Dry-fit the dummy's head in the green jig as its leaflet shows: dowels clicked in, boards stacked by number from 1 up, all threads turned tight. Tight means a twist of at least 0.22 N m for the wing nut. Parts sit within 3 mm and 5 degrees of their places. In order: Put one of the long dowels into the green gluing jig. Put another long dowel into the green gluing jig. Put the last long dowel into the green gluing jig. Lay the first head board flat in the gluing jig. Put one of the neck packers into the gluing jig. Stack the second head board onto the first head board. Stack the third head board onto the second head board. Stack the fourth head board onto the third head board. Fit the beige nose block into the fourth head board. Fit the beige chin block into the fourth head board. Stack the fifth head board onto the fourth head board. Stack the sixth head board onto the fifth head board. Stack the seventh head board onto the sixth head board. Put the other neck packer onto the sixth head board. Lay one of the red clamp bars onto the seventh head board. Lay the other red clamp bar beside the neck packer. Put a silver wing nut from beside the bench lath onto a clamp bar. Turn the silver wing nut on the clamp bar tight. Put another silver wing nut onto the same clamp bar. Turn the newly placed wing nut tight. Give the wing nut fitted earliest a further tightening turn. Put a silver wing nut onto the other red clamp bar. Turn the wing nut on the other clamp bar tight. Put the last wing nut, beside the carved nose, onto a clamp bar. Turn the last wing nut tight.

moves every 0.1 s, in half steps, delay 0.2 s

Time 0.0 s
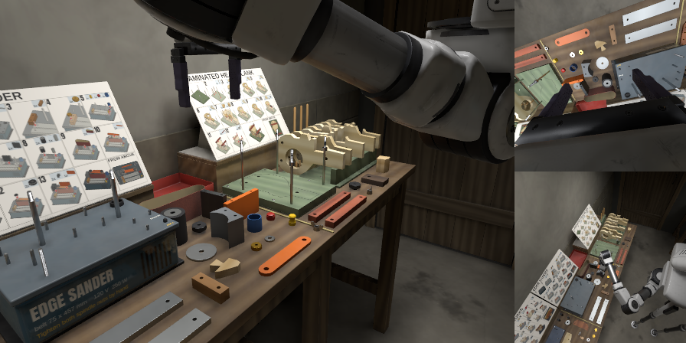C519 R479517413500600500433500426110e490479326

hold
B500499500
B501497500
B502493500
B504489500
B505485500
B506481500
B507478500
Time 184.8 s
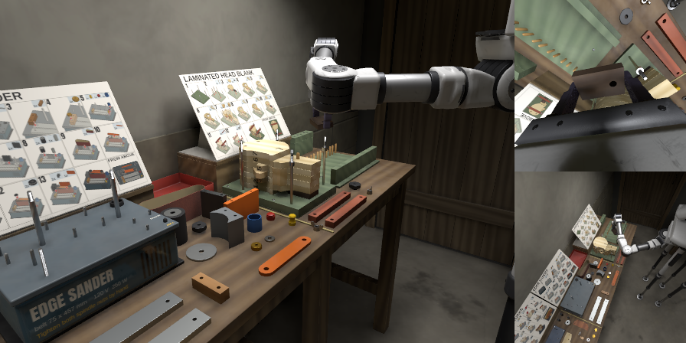C519 R550553535499600509532509406077e540515442

R486502469498412490500
R486502469498412490500
R487502467500412491500
R487502467500412491500
R485502466498412490500
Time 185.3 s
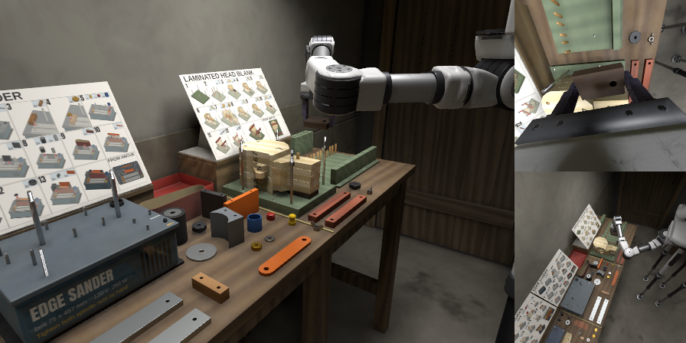C519 R547552527501600509589503455077e541515434

R486502469498412490500e506506469
R486502469498412490500
R486502469498412490500
R485504466497412492500
R487502467497412492500
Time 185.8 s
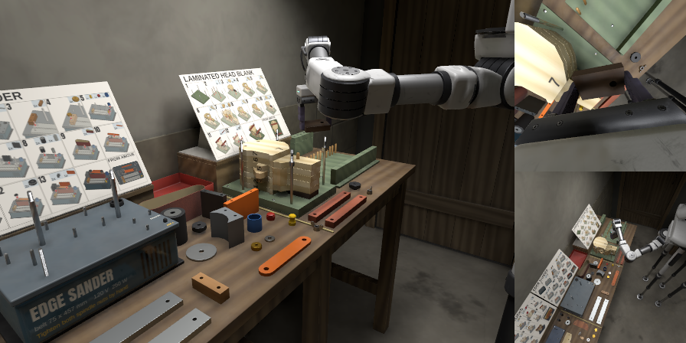C519 R543553519502600509595495531077e542516426

R487502467497412492500
R487504467495412491500
R488506468495412491500
R488506468495412491500e508502473
R487504467495412491500e510504469
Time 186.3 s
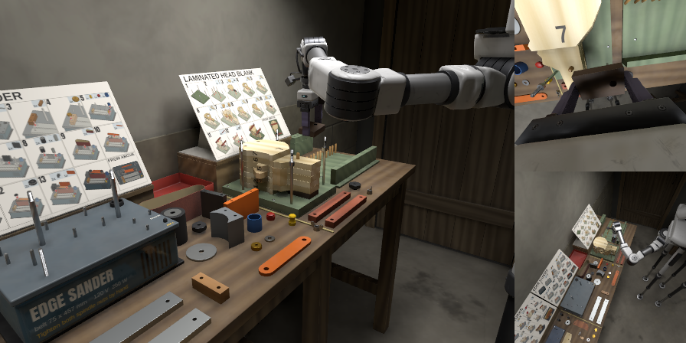C519 R539554510503600508545491589077e544515417

R488504468495414491500e509500471
R488504468495412491500e510496469
R488506468495412491500
R488506470495414491500
R490512475496428494500
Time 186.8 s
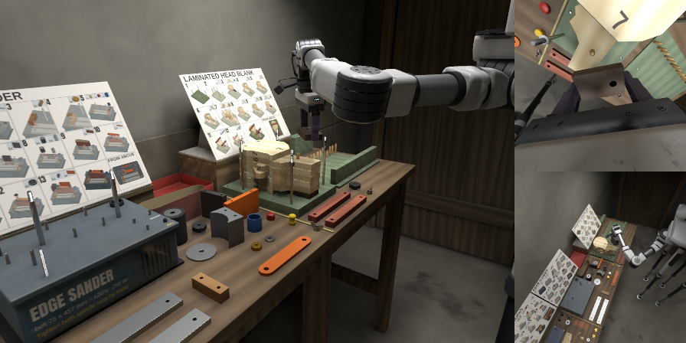C519 R536555502505600508470494595077e547515410

R492522479498444495500
R495536487499466497500
R498542495
R500530500
R500512500500500500500
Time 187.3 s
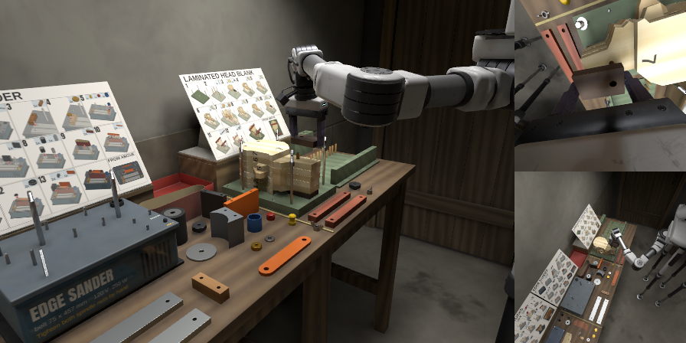C519 R534560496506599508423499564077e549515404

hold
hold
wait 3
R496508505501496498500
R490514507501492498500
R488516507
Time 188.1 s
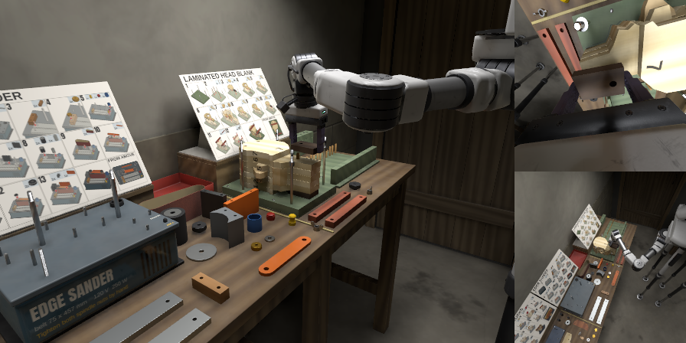C519 R534564496506599508422499563077e549517403

R491514505
R496512503
R500512500
R500508500
hold
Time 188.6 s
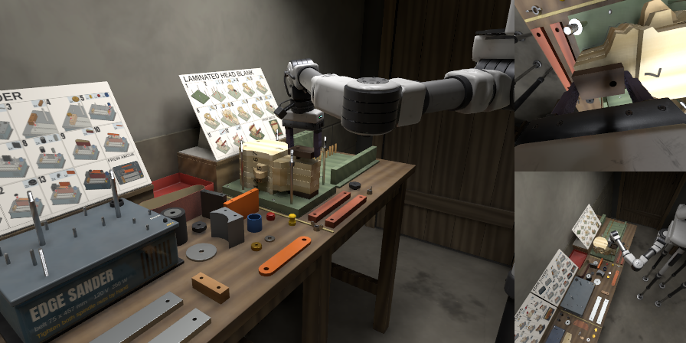C519 R532568497506599509420500560077e549519405

hold
R500500500
R500502500
R500510500
R501518498500500500512
R501516498
hold
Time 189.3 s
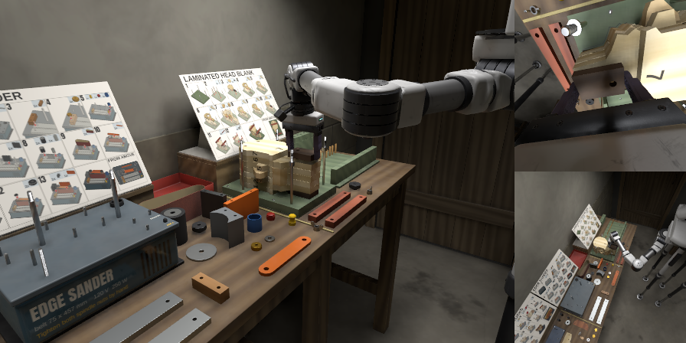C519 R532570497506599509420500560077e549520404

hold
hold
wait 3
R500470500e498496504
R503446499500508500485e498480504
R512452499501534503500e498478499
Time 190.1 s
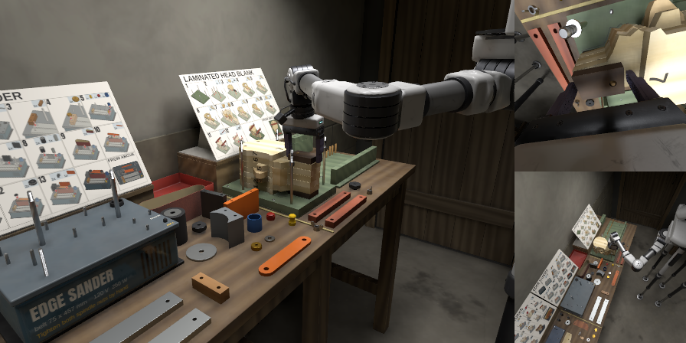C519 R532571497506599509420500560089e549521404

R520476500501560507469e499488502
R526496501503578508500
R526500501503584508466
R529510498501588507500
R527504499501588507489
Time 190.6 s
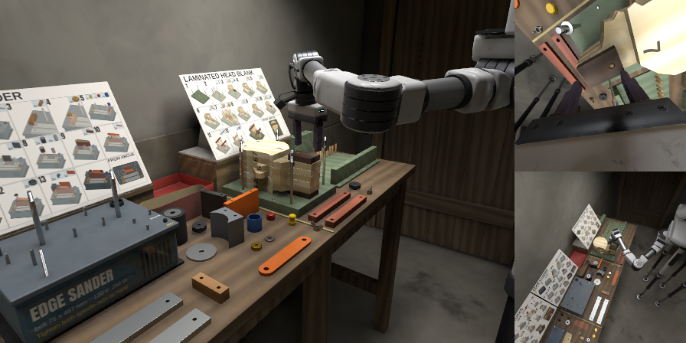C519 R535562497505600508447496584064e549518405

R529502500501588507500
R529498500501588507500e498506504
R530496501502588505500
R530494503502588505497
R530494503502588505500
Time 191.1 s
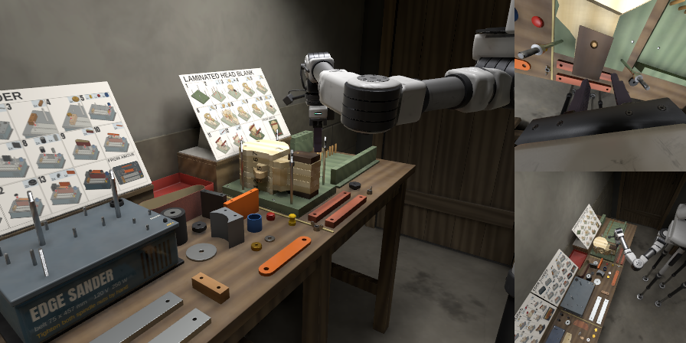C519 R543564497504600505521494598038e549518405

R530494503499588506500
R528494502499588506500
R528494502500588504500e497506507
R530494501498588504500
R530494501498588504500e497480507
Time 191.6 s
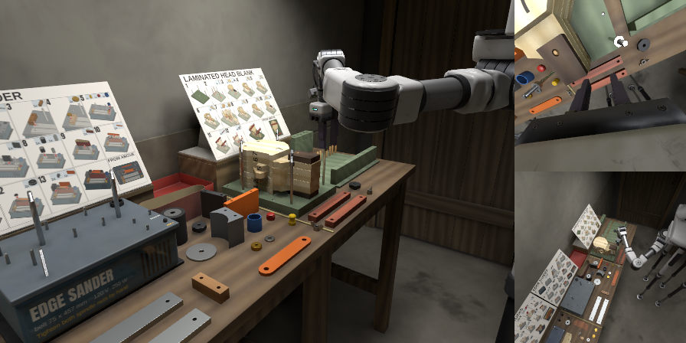C519 R550562498502600503584497555035e548518406

R530494503498588504500e497460505
R529494500499588502500e498472504
R528502502497584501500
R525510503499576502500
R521536503499560502500
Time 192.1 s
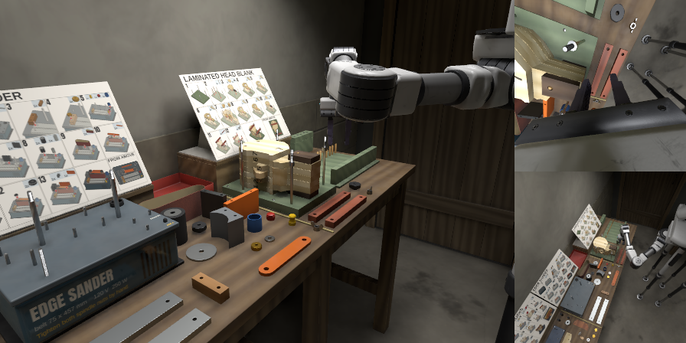C519 R558561498500600501598500480035e547514408

R515558501499542502500
R506586501500522500500
R502602501500508500500
R500606500500502500500e506554496
R500598500e507552499
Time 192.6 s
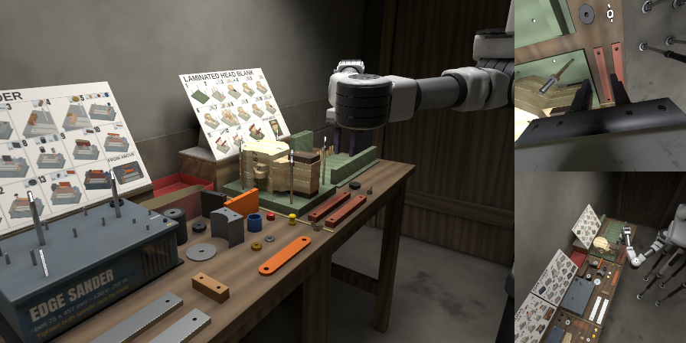C519 R562572499499600500578501438035e547519409

R500580500e507544499
R500560500
R500532500
hold
hold
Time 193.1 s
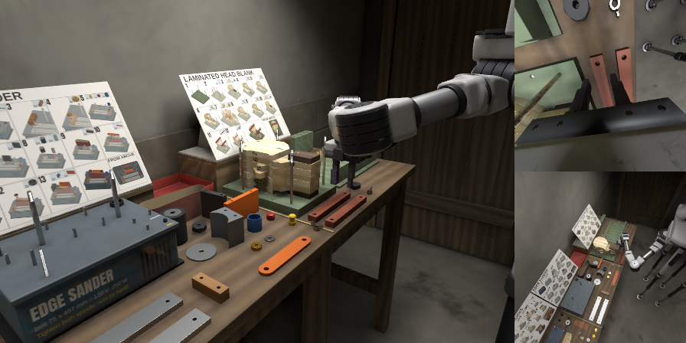C519 R562595498499600500578500437035e548531409

hold
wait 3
R499512502
R498526504499498497500
R501532503
R499532502
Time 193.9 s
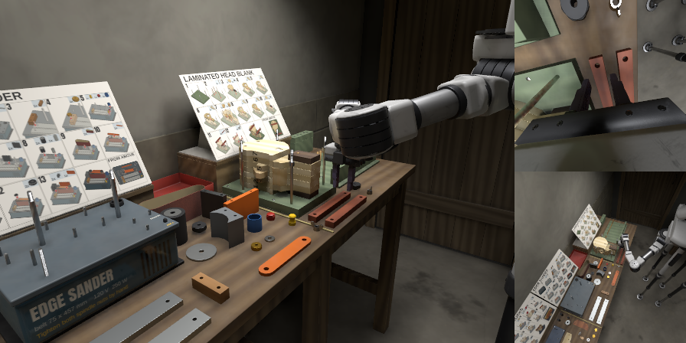C519 R562597499499600500578501437035e549531409

R500530500
R500528500
R502518501
R502508501
hold
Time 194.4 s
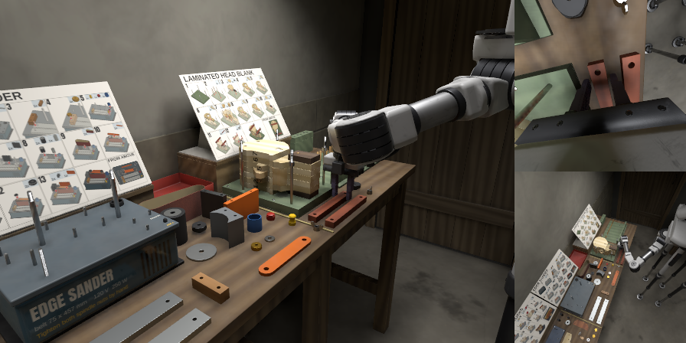C519 R562604499500600500578499438035e549535410

hold
R498500499500500500464
hold
hold
hold
hold
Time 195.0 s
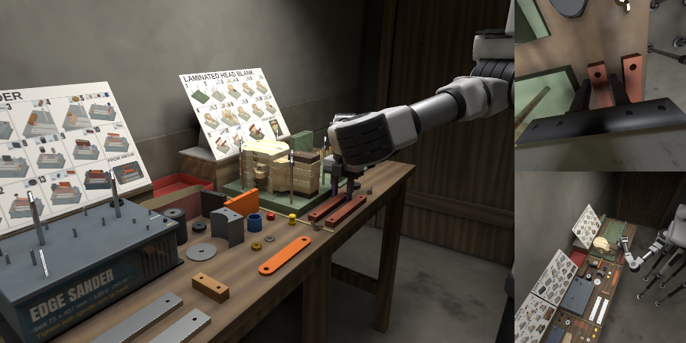C519 R562606499500600500578500438035e549535410

hold
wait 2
R500468500
R500434500e495474496
R500402500e493460497
R501390498e492452498
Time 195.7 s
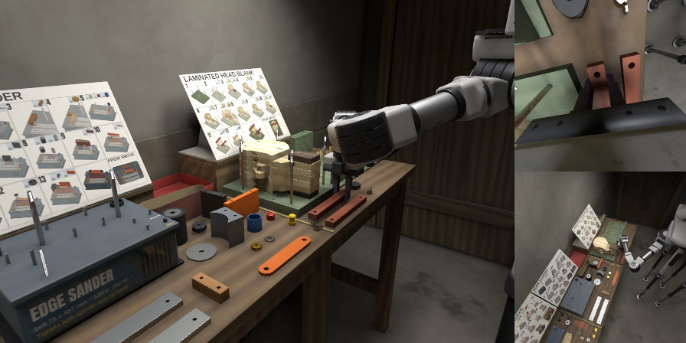C519 R562602499500600500578500438025e549535410

R500382500e489440499
R500382500e491444505
R499384502
R494390504
R479408517
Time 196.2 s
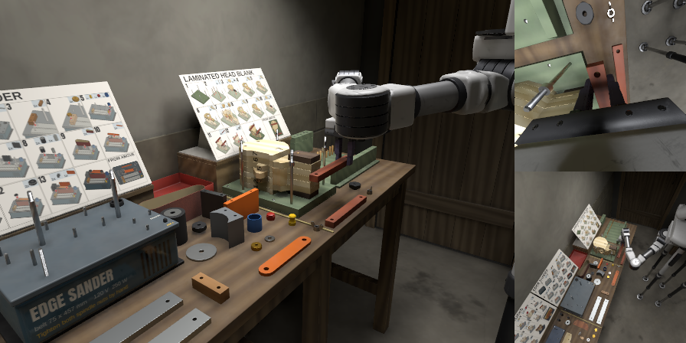C519 R562573499500600500578500438025e547522410

R461428532
R438452553
R421470565
R413482572501502503500
R410486575
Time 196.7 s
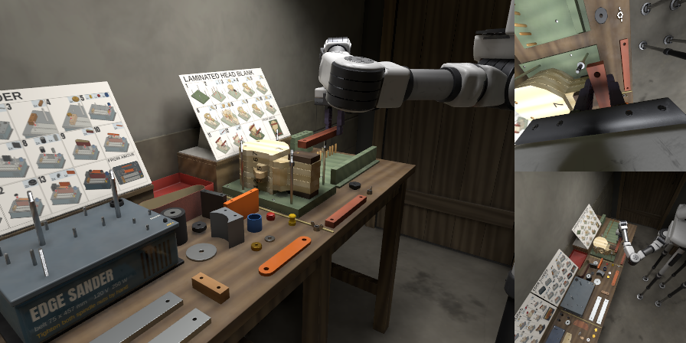C519 R553554507501600500578499438025e544511416

R407486576
R407484576
R408486574
R411486573
R422496563
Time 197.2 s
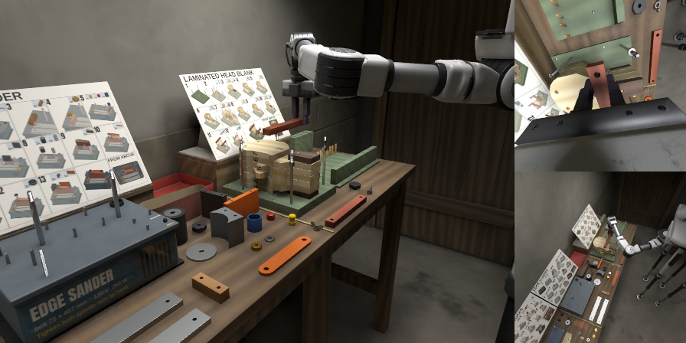C519 R530549526501600500578500437025e541507435

R439508549
R463528527
R484540510
R496532503499500502500
R500514500
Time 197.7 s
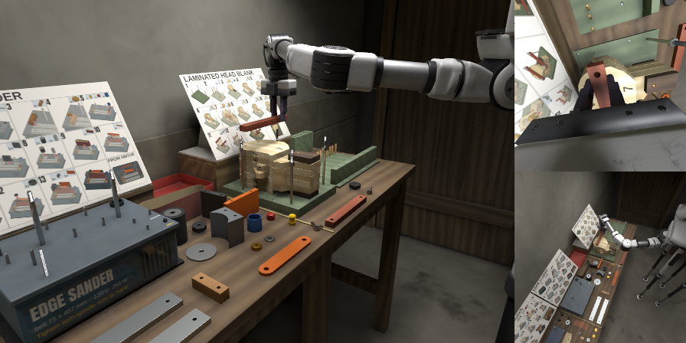C519 R515551538500600500578500437025e541505452

hold
hold
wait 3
R491508505
R482518509
R480520510
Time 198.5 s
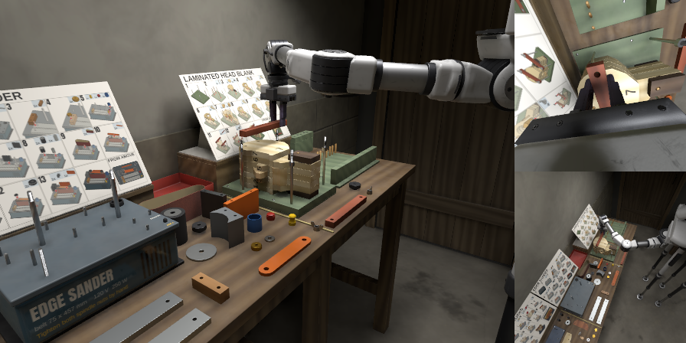C519 R515554538500600500578500437025e541507452

R485516508
R493512506
R497514501
hold
hold
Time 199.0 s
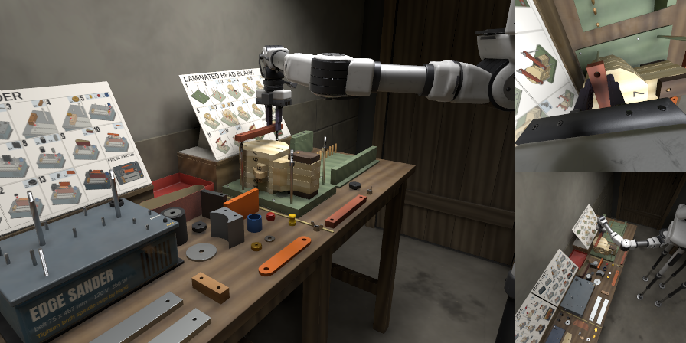C519 R512558540500600500578500437025e541509455

hold
R500520500
R500538500e500526496
R500540500
R500526500502500501517
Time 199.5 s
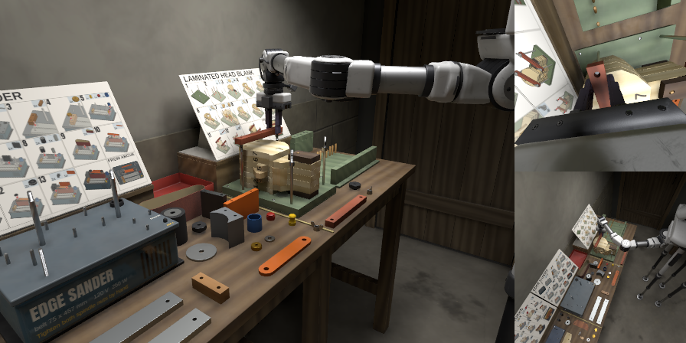C519 R512562540500600500578500437025e541510455

hold
R500504500500500500500
hold
hold
hold
